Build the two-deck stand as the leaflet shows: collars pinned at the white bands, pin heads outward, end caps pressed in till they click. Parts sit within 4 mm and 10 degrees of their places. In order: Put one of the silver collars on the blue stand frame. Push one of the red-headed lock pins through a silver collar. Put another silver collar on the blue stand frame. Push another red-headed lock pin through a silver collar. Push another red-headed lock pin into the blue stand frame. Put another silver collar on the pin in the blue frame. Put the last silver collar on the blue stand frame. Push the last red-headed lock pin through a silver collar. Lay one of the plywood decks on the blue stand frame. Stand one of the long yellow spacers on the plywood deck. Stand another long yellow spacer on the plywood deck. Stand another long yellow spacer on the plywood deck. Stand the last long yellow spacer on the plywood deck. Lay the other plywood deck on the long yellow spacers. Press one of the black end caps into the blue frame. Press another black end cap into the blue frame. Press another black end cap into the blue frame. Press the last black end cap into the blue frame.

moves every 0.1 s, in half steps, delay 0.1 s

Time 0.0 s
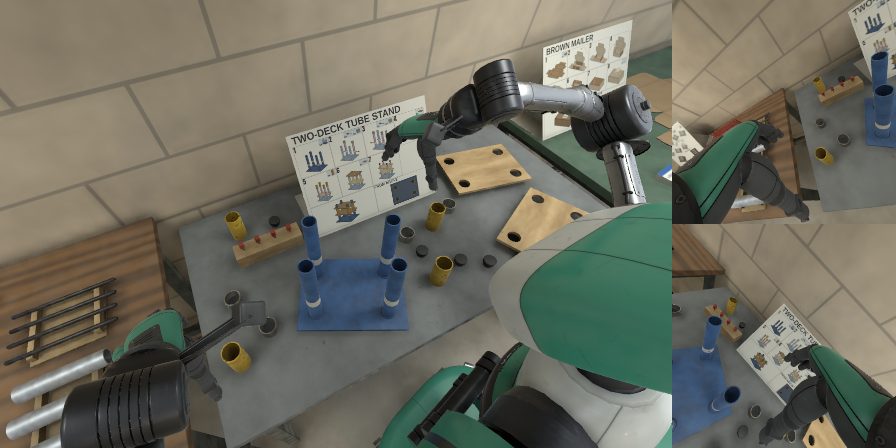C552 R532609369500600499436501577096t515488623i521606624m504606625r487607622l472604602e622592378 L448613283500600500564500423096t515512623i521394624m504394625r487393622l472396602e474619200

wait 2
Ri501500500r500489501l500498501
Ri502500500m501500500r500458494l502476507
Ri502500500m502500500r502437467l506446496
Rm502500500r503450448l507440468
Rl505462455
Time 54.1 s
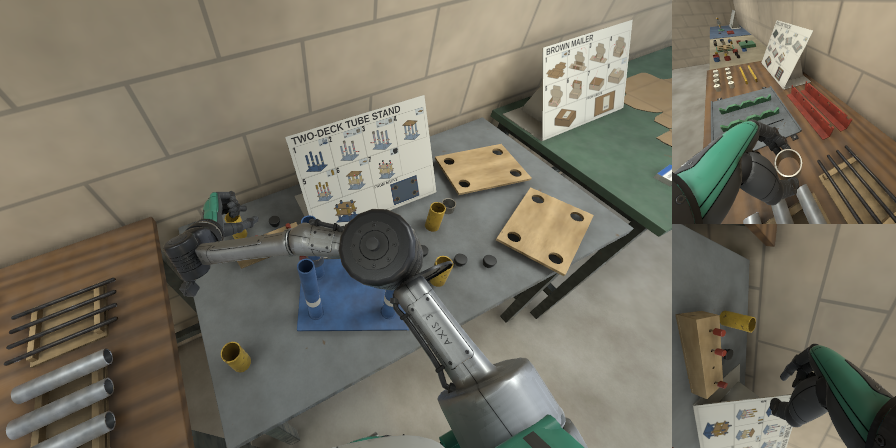C552 R444644370561553559430500571017t515524624i515569625m506543575r491540566l479539560e512588307 L343627271490583555595491530036t515480624i523428625m506428625r490457556l478458551e380589167

R480594527500498503500e479598491
R485574521e482580486
R491550514e487554485
R497522507e494528492
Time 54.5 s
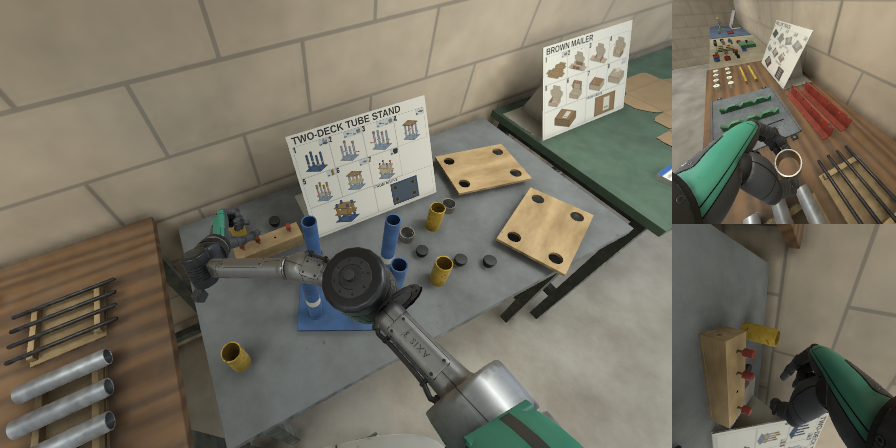C552 R440662375561553559430501571017t515524624i515569625m506543575r491540566l479539560e505607304 L343627272490583555595491530036t515480624i523428625m506428625r490457556l478458551e380589167

R498506501500498500500
R500500500
hold
hold
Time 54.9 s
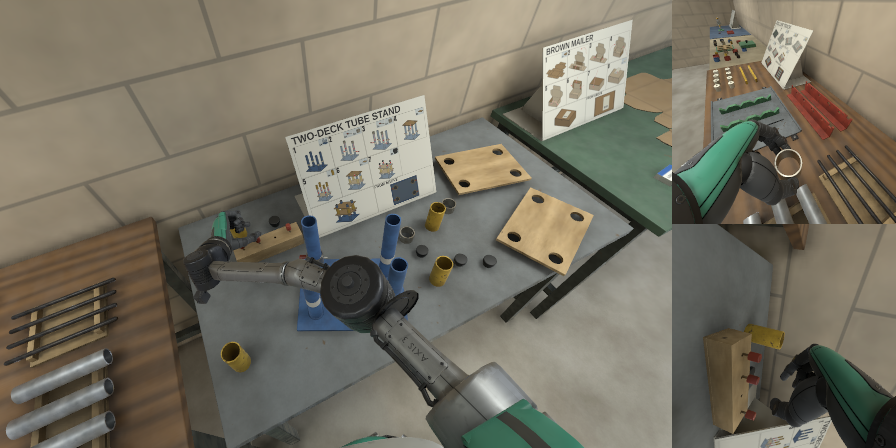C552 R440664376560553560429501571017t515524624i515569625m506543575r491540566l479539560e504611303 L343627271490583555595491530036t515480624i523428625m506428625r490457556l478458551e380589167

hold
hold
R500498500
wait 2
R500516500
R500534500503500500500e496532491
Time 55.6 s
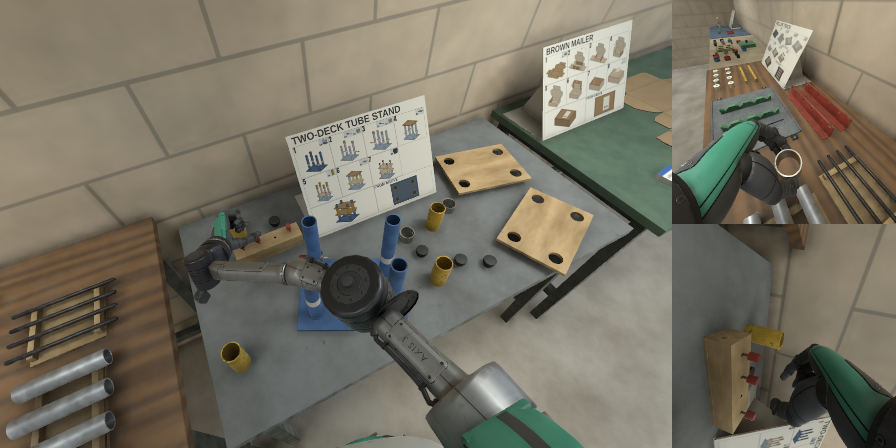C552 R440664376560553560429500571017t515524624i515569625m506543575r491540566l479539560e504611303 L343627271490583555595491530036t515480624i523428625m506428625r490457556l478458551e380589167

R501540502e495536489
R501538502
R501530502
R500528497
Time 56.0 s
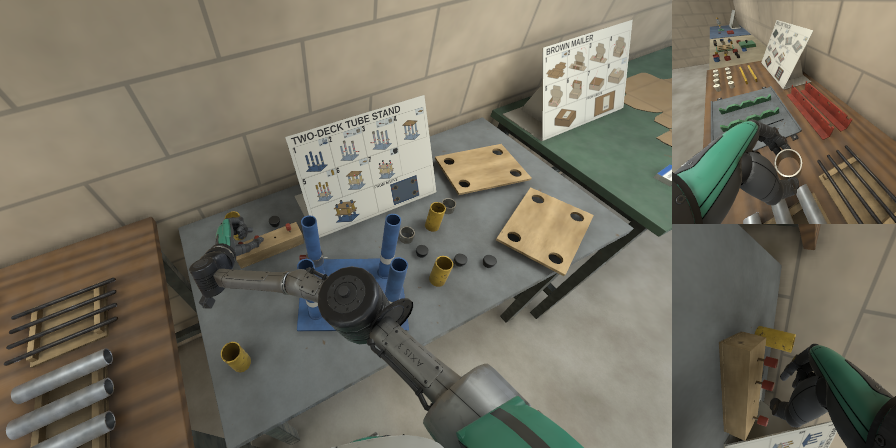C552 R440672377560552560429500571017t515524624i515569625m506543575r491540566l479539560e503617301 L343627272490583555595491530036t515480624i523428625m506428625r490457556l478458551e380589167

R502516499 Li500507499m500508497
hold
hold
R500500500
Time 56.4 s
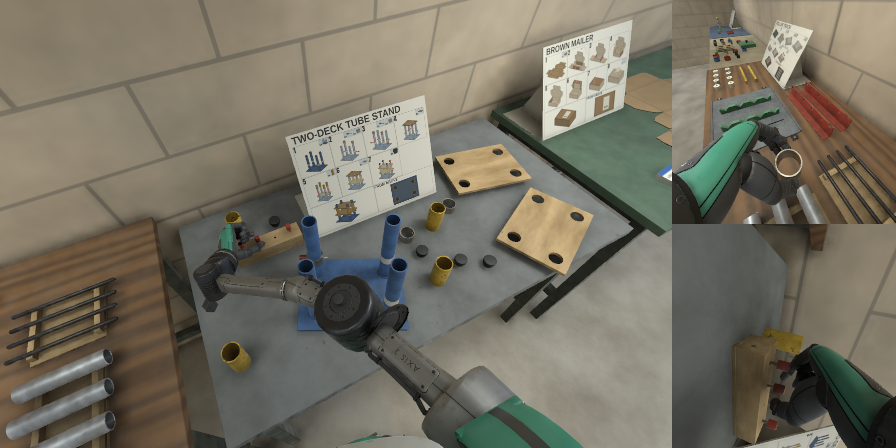C552 R440676376560552560429500571017t515524624i515569625m506543575r491540566l479539560e502619299 L343627271490583555595491530036t515480624i524428625m506429625r490457556l478458551e380589167

hold
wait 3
Rt500505500i500495500
hold
Ri500495500
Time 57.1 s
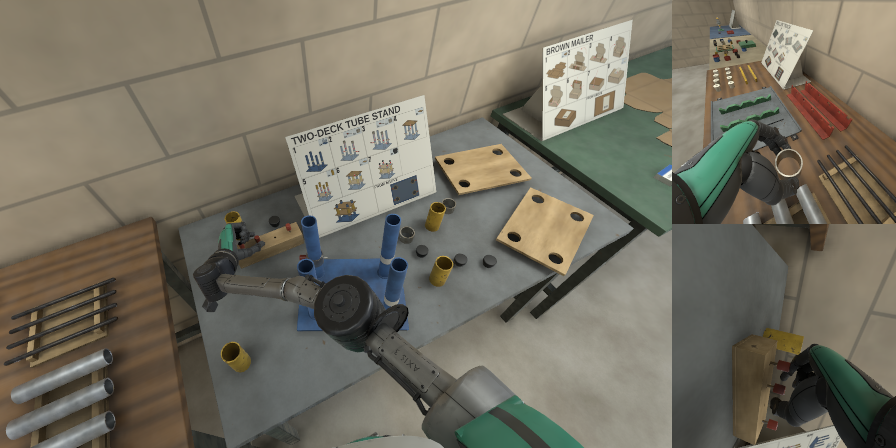C552 R440676376560552560429500571014t515527624i515567626m506543575r491540566l479539560e501619299 L343627271490583555595491530036t515480624i524428625m506429625r490457556l478458551e380589167

Rt500504500i500494500
Ri500495500
Rt500503500i501494500
Rt500504500i501494500
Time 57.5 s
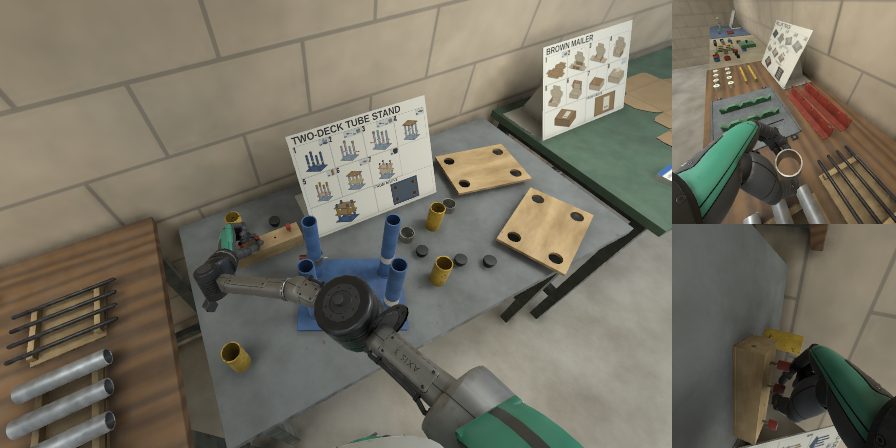C552 R440676376560552560429500571006t515531624i515561626m506543575r491540566l479539560e502619299 L343627271490583555595491530036t515480624i524428625m506429625r490457556l478458551e380589167

Ri501494500
Rt500501500i500497499
Rt500505498i500494497m500500498r499500499l500500499
Rt501510497i502490496m501500497r500500497l501500497
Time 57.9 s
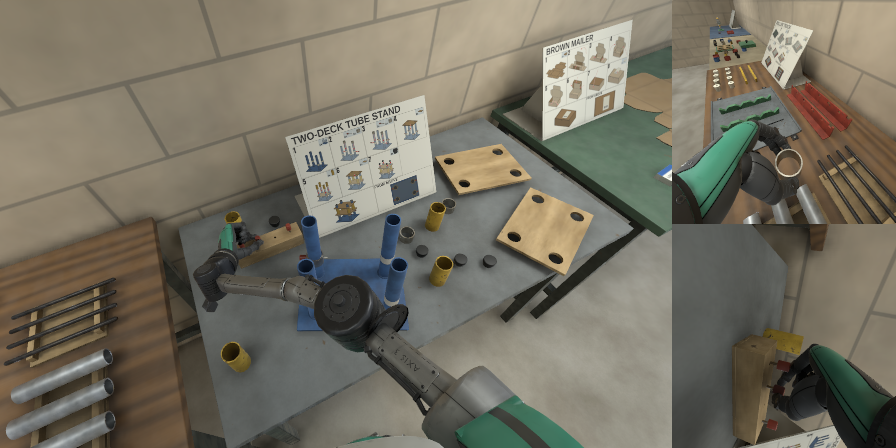C552 R440676376560552560429500571004t515532625i516558626m506543575r491540566l479539560e502619299 L343627271490583555595491530036t515480624i524428625m506429625r490457556l478458551e380589167

Rt501512496i502490496r500500497
Ri502490497m500500497r500500497l501500497
Rm500500497r500500497l501500497
Ri501489496m500500497r500500497
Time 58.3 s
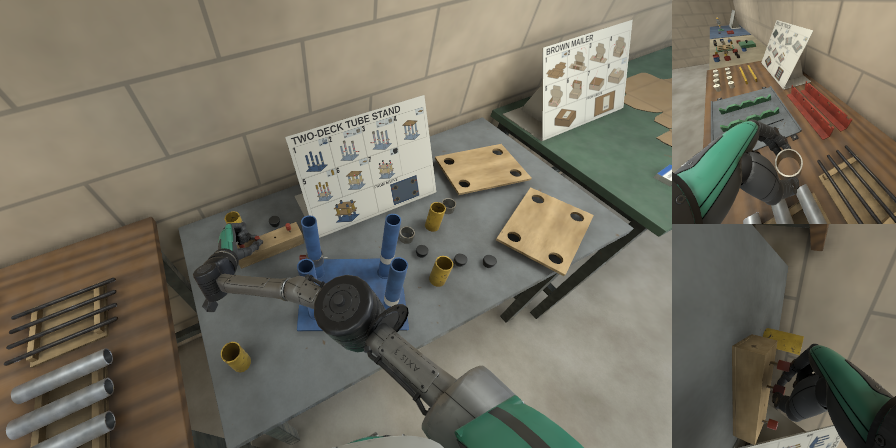C552 R440676376560552560429500571002t515533624i517557626m506543571r490540562l479539556e502619299 L343627271490583555595491530036t515480624i524428625m506429625r490457556l478458551e380589167

Rm500500497r500500497l500500498
Rm500500497r500500497l500500498
R500488500 L505494506500504500500
R500468500t501511497m500500497r500501498l500501498 L514486519500514500500
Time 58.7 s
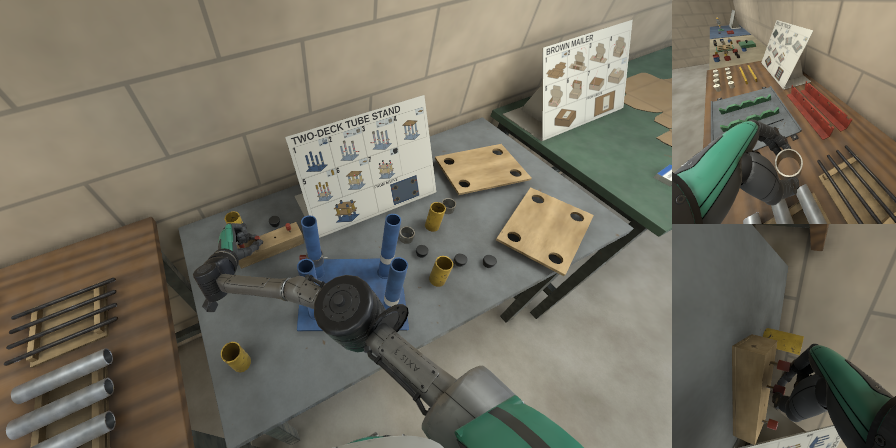C552 R440676376560552560429500571002t515533624i516557625m506544567r491540559l479539554e502619299 L343627272491583555595491530036t515480624i524428625m506429625r490457556l478458551e380589167

R503452500 L525476534500524500500
R503446500 L535466549500534500500
R502444499m500501498r499501499l500501499 L541462557500538500500
R503440500498502501500 L541462557500540500500
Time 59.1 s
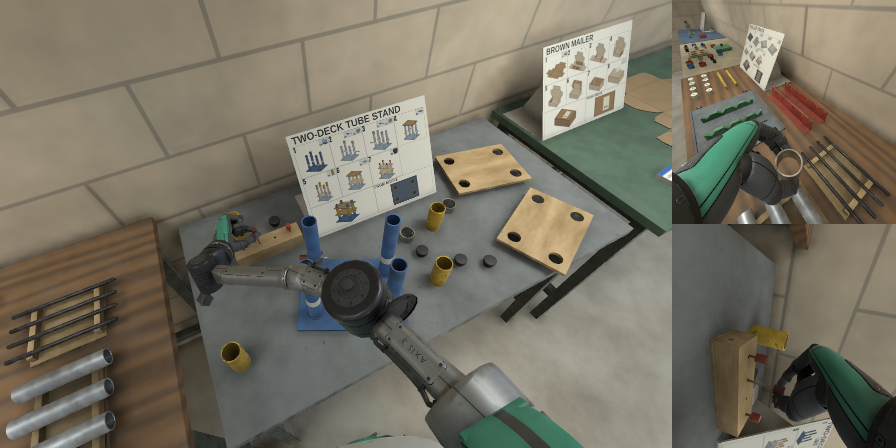C552 R440666376560552561429499571002t515533624i516556625m507544565r491541557l479540552e504614303 L349621280502583556599491510036t515480624i524428625m506429625r490457556l478458551e378593170

R511428505488512511500 L535468549500534500500
R523410511474524526500r500502499l500501499 L527476537502524499500
R531398515465534537500 L516484523502514499500
R536394516462538540500 Li498508499m500507498
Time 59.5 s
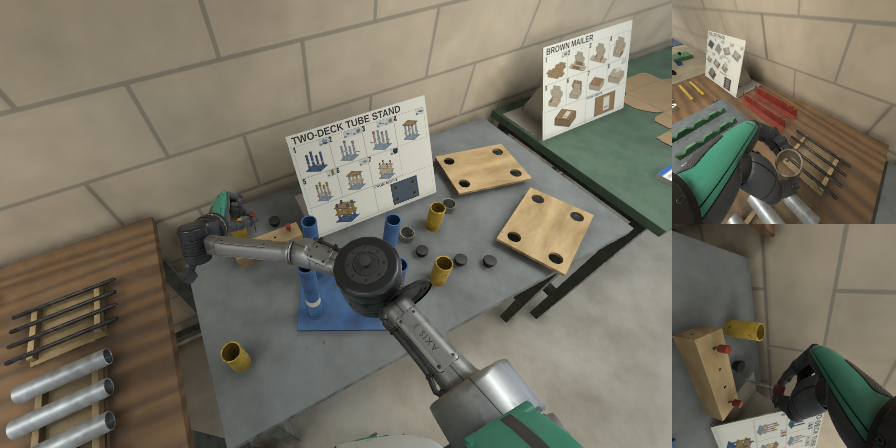C552 R443649377558567546438499579003t515533624i516556625m507545563r490542556l478542551e509605307 L357615289515583554599490488036t515480624i524428625m506429625r490457556l478458551e375604179

R540400511460538541500 L501498502501502502500
R544410503463538541500
R551428485463538541500
R561448466463538541500
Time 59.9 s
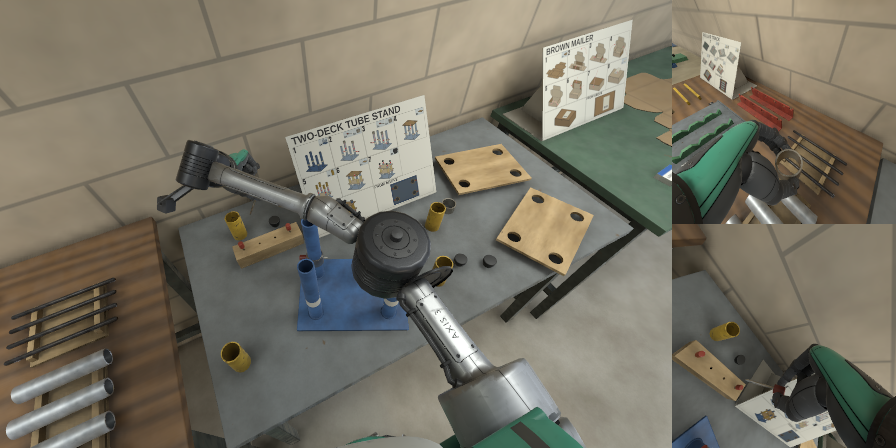C552 R451630377540591509463507592003t515533624i516556625m507545563r490543556l478542551e514594309 L357615290515583554599491486036t515480624i523428626m506429625r490457556l478458551e375605180

R571464449463540541500
R578474434462540542500
R582482426462540542500
R584484425462540540500
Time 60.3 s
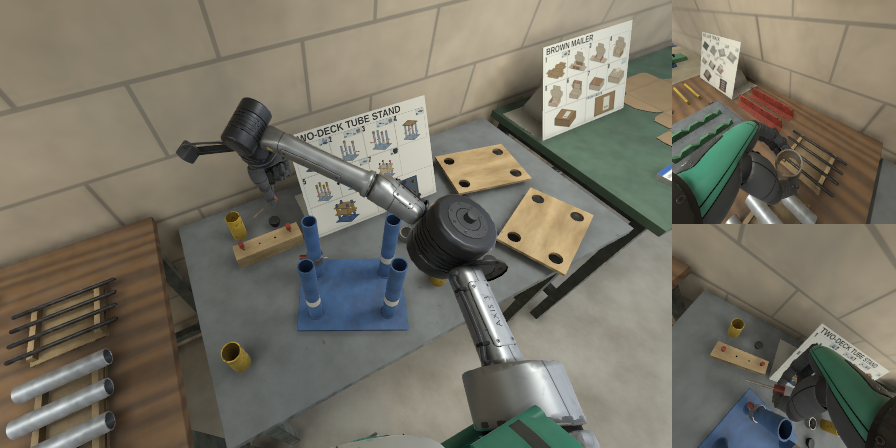C552 R463623366510598480483521596003t515533624i516556625m507545563r490543556l478542551e536594316 L357615290515583554599491486036t515480624i523428626m506429625r490457556l478458551e375605180

R589486431460540541500e627534495
R595486444460540541500
R602484461459538539500 L502498499
R610482475458538540500
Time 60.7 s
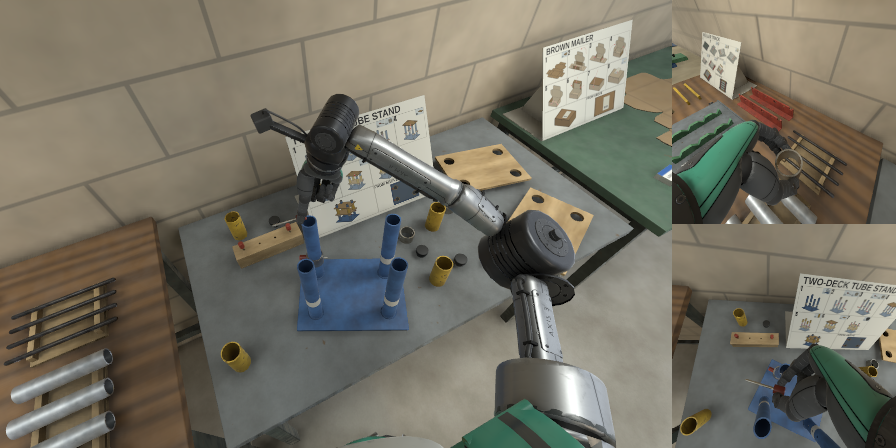C552 R483618349465583457502546589003t515533624i516556625m507545563r490543556l478542551e565602315 L357615290515583554599491486036t515480624i523428626m506429625r490457556l478458551e375605180

R616482486458538540500
R619482491456538539500
R617484492456538539500
R612484491459536539500
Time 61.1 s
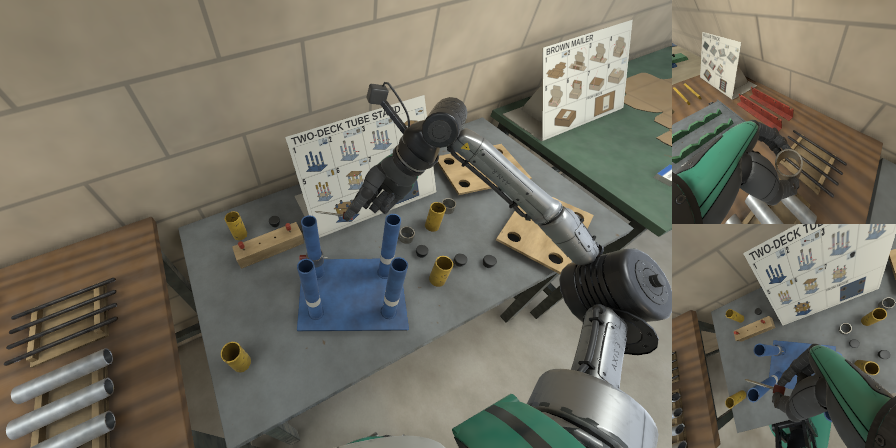C552 R506612345430553452507572569003t515533624i516556625m507545563r490543556l478542551e592606301 L357615290515583554599491486036t515480624i523428626m506429625r490457556l478458551e375605180

R596486490465532533500
R573490495473524524500
R545494497483514514500
hold
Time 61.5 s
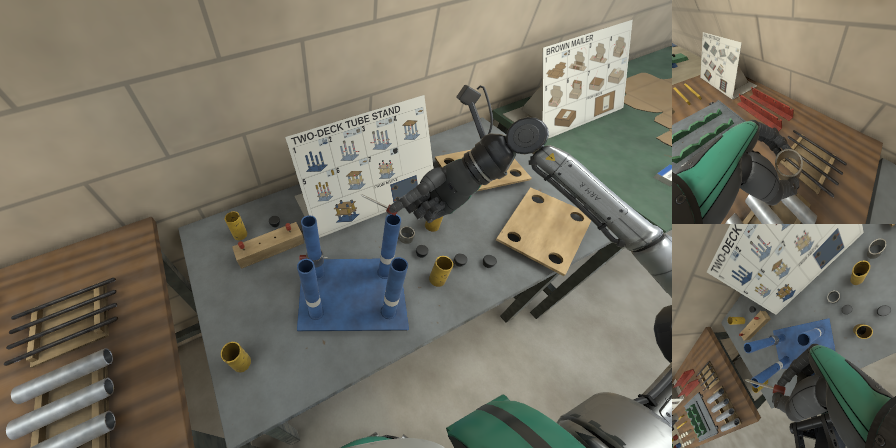C552 R523608343412527460503585552003t515533624i516556625m507545563r490543556l478542551e610599281 L357615290515583554599491486036t515480624i523428626m506429625r490457556l478458551e375605180

R504502502498502501500
hold
hold
B500497501
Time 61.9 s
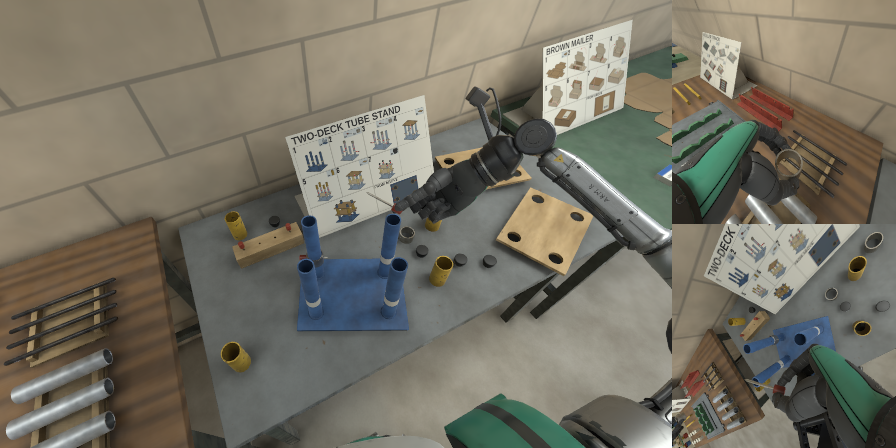C552 R525608343411523462502587549003t515533624i516556625m507545563r490543556l478542551e611597278 L357615290515583554599491486036t515480624i523428626m506429625r490457556l478458551e375605180

B500489501
B500477502
B500465503
B500456504
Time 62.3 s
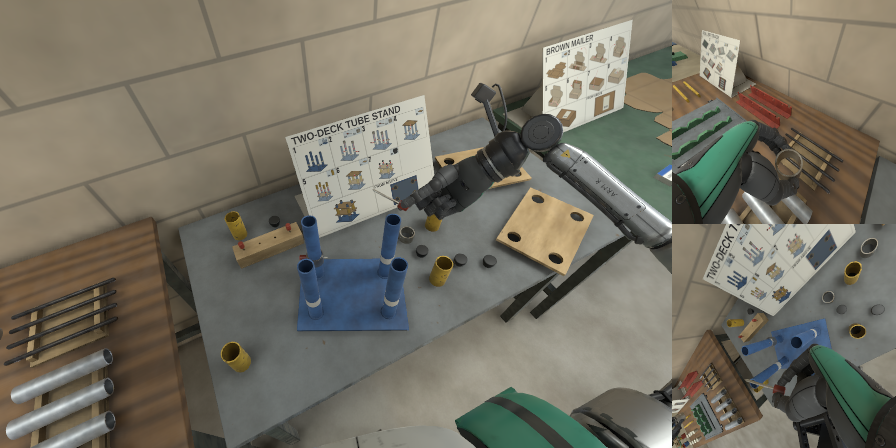C552 R530607345411524462502587550003t515533624i516556625m507545563r490543556l478542551e616597281 L362616292515583554599491486036t515480624i523428626m506429625r490457556l478458551e380605182

B500450504
B500448504
B500449504
B500454504
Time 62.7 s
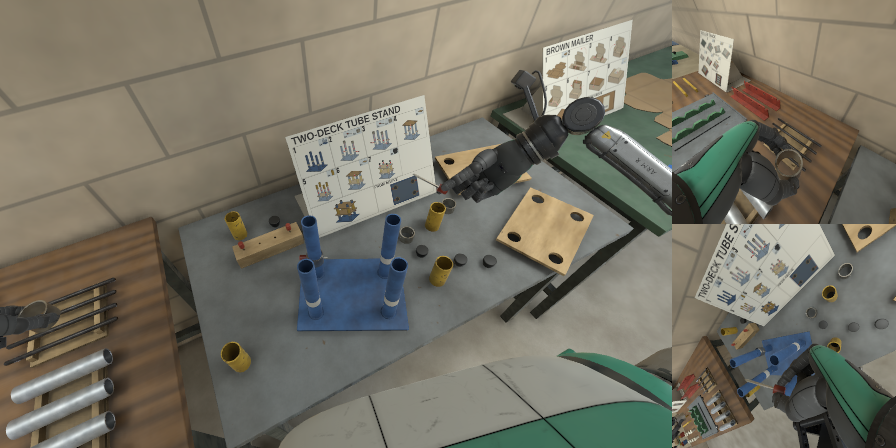C552 R549608355411523460501587549003t515533624i516556625m507545563r490543556l478542551e634597291 L382615300514583554599491488036t515480624i523428626m506429625r490457556l478458551e399605189

B500461503
B500470502
B500482502
hold
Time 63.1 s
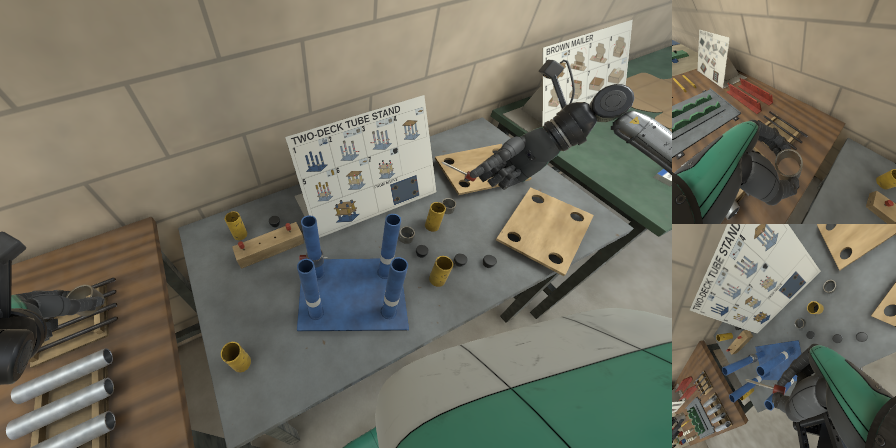C552 R563608362412523460500587549003t515533624i516556625m507545563r490543556l478542551e648597299 L396615305513583554599492489036t515480624i523428626m506429625r490457556l478458551e415605195

R491496494
hold
hold
hold
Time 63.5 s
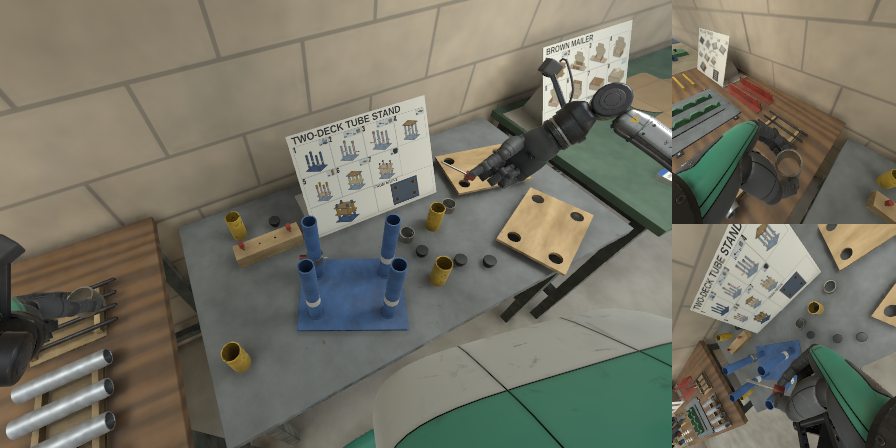C552 R561608362412524459501587549003t515533624i516556625m507545563r490543556l478542551e650597300 L395615305514583555599491489036t515480624i523428626m506429625r490457556l478458551e416605196

hold
Lt500485497i500508498m500506498
hold
Rt502512497i502490497m500500499
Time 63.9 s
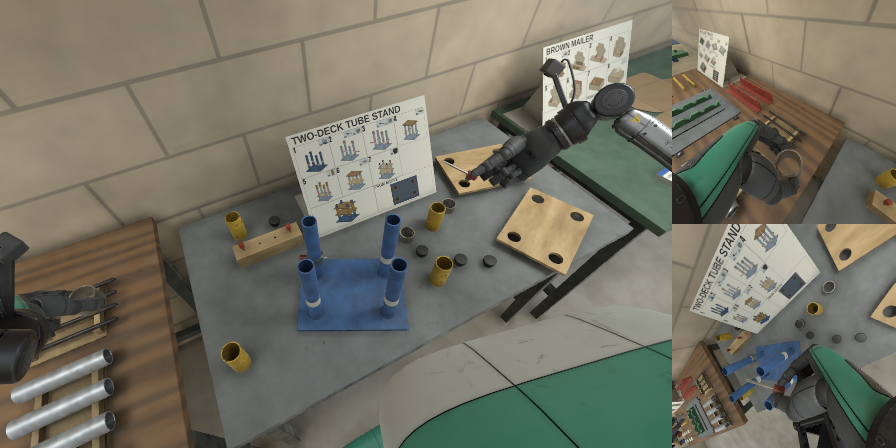C552 R562608362412524460501587549003t515533624i516556625m507545563r490543556l478542551e650597300 L396615305514583554599491489036t515480624i524429626m507428625r490457556l478458551e416605196

hold
R503508500 L511498505500502500500
R502530499 L531500512500508500500
R499556498 L556502524500514500500
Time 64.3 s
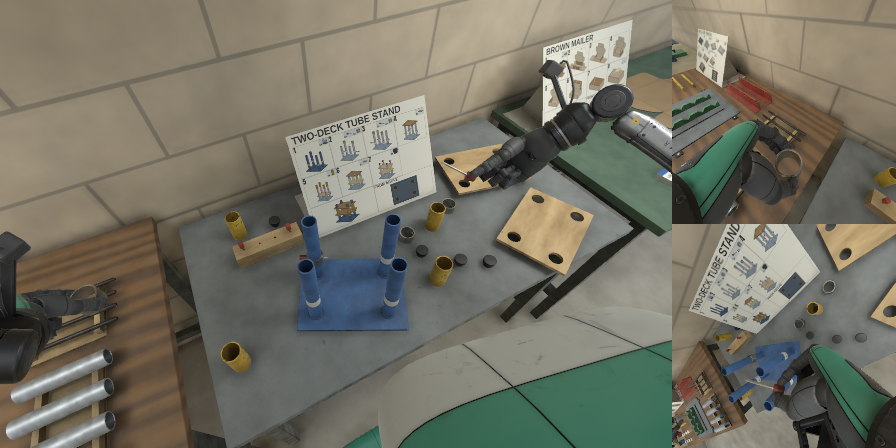C552 R562609362412524460501587549002t516534624i517557626m507545562r490543556l478542551e650597300 L397615306514583554599491487036t514480624i524429626m507428625r490457556l478458551e416605196

R499582498 L583504536500522500500
R500604500 L603506547500528500500
R502616499500502500500 L612506550500530500500t503485497
R502620499 L616504552500532500500
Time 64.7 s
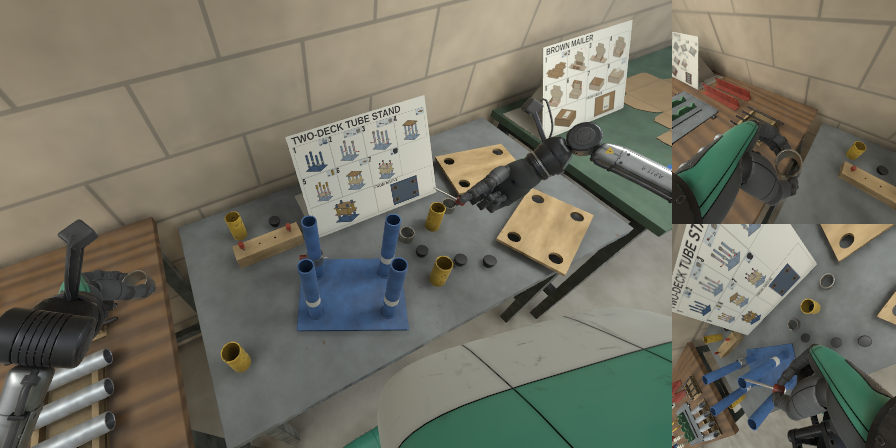C552 R562629362412523459500587549002t516534624i517557626m507545562r490543556l478542551e651596297 L417616313523583551595492470036t514480624i524429626m507428625r490457556l478458551e415611204

R502620499503502500500 L616504552499532498500e502534578
R499614498 L616506552499530498500e507528581
R499602498 L618506551500530500500e512526582
R499584498 L619506552502532499500e517524586
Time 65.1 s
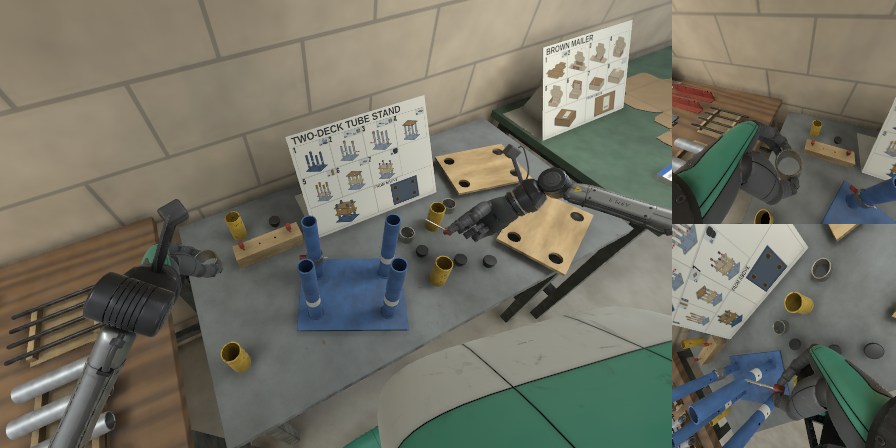C552 R562654362411523460500586550002t516534624i517557626m507545562r490543556l478542551e650599299 L443617324534583544586491449036t515480624i524429626m507428625r490457556l478458551e416619221

R493558497 L618506551502532499500e523520587
R486536498 L616504552500532500500e529514588
R484522499 L616504552500532500500e535508586
R487514499500502500500 L618506551502530499500
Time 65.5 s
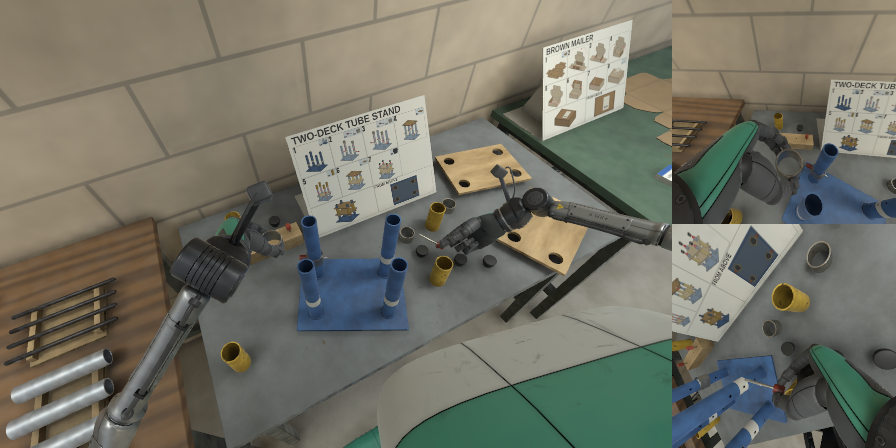C552 R560666361411524460500586550002t516534624i517557626m507545562r490543556l478542551e649604302 L469619334544583534571491430036t515480624i524429626m507428625r490457556l478458551e421623240

R493506500 L618506551502530499500
L616504552502530499500
L616506552502530499500
L616506552500530497500e557492570
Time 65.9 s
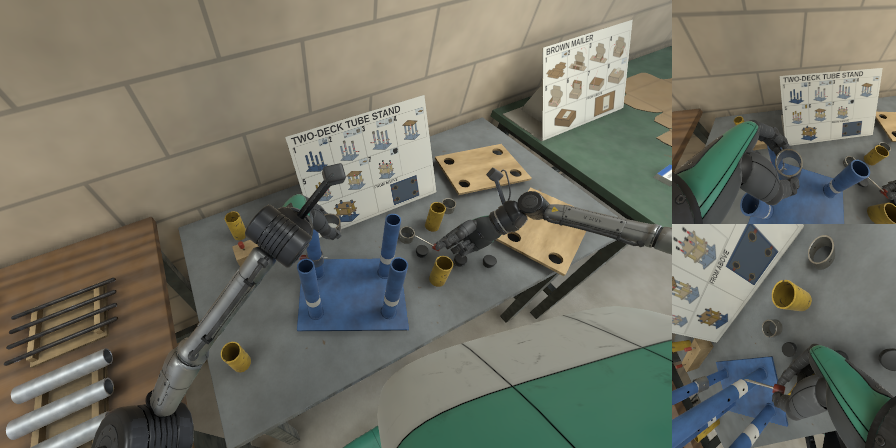C552 R559668362411524461501586550002t516534624i517557626m507545562r490543556l478542551e648605303 L492620343550583525555491417036t515480624i524429626m507428625r490457556l478458551e432625258

L615504550499530498500
L607504546500528500500
L590506539502524499500
L564510530503516498500
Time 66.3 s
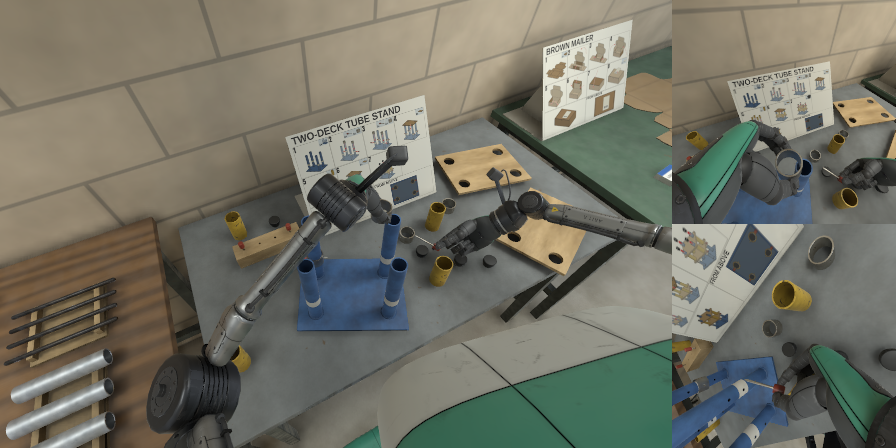C552 R559668362411524461501586550002t516534624i517557626m507545562r490543556l478542551e648605303 L520621354554583510533490406036t516480624i524428626m507428625r490457556l478458551e446622273

L531522515502508499500
L506524505
L497514502
L497504500
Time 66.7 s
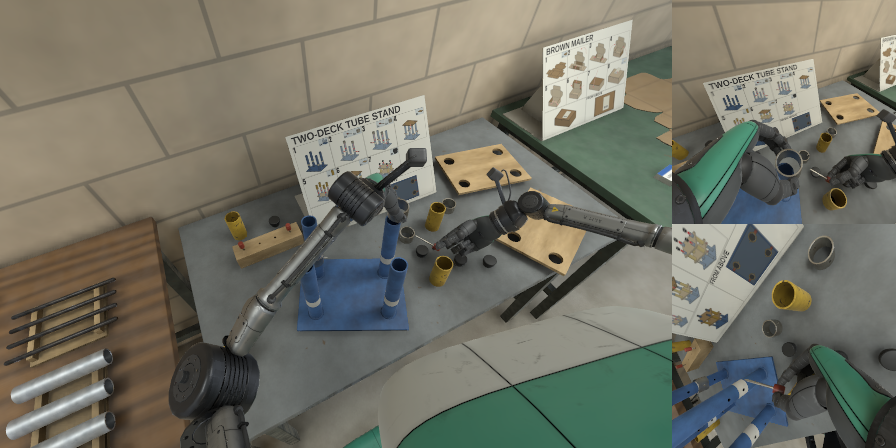C552 R559668362411524461501586550002t516534624i517557626m507545562r490543556l478542551e648605303 L527625357555583508527491404036t516480624i524428626m507428625r490457556l478458551e452623276

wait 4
R500500500
R502500499
hold
hold
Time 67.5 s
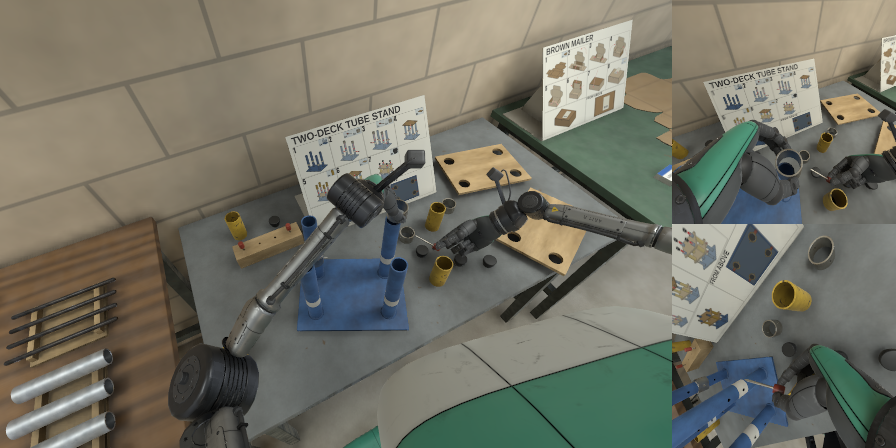C552 R559668362411524461501586550002t516534624i517557626m507545562r490543556l478542551e648605303 L527625357555583508527491404036t516480624i524428626m507428625r490457556l478458551e452624276

L495502496501500502500
R500500500 L490506493502500503500
L491504494502500503500
hold
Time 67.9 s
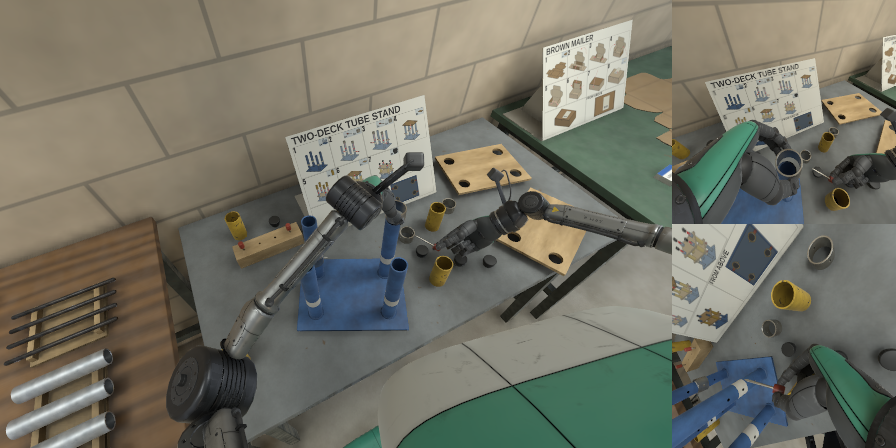C552 R559668362411524461501586550002t516534624i517557626m507545562r490543556l478542551e648605303 L526626356554584509528492404036t516480624i524428626m507428625r490457556l478458551e451624275

L499500498
hold
hold
L500500500
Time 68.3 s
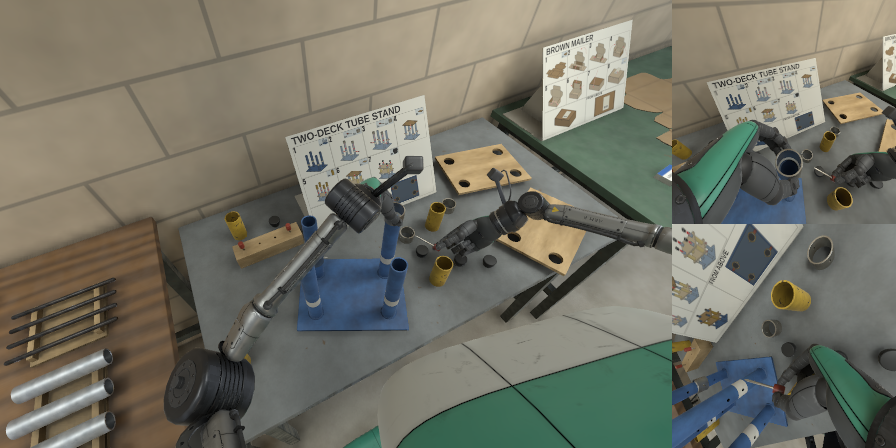C552 R559668362411524461501586550002t516534624i517557626m507545562r490543556l478542551e648605303 L525627356554584509528493404036t516480624i524428626m507428625r490457556l478458551e450625275

L500504500
L500508500
L499510498
L499510498
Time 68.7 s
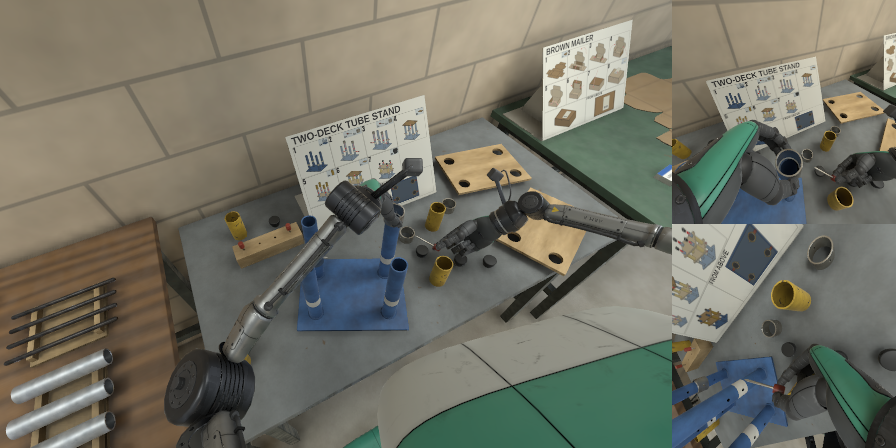C552 R559668362411524461501586550002t516534624i517557626m507545562r490543556l478542551e648605303 L525628356554584509528493404036t516480624i524428626m507428625r490457556l478458551e450625275

L502510499
L502506499
hold
hold
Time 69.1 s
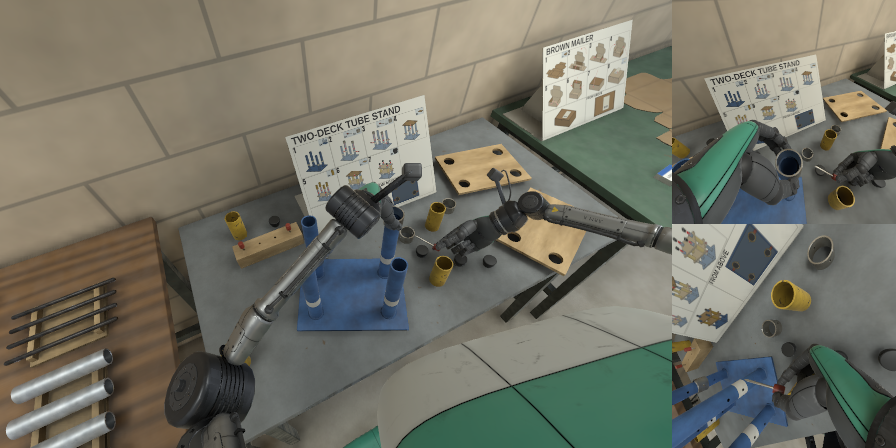C552 R559668362411524461501586550002t516534624i517557626m507545562r490543556l478542551e648605303 L525630356554584509528493404036t516480624i524428626m507428625r490457556l478458551e450626274

L499514498502502499500
L499530498e492512489
L500538500502500499500
L500542500i498509498m499506499
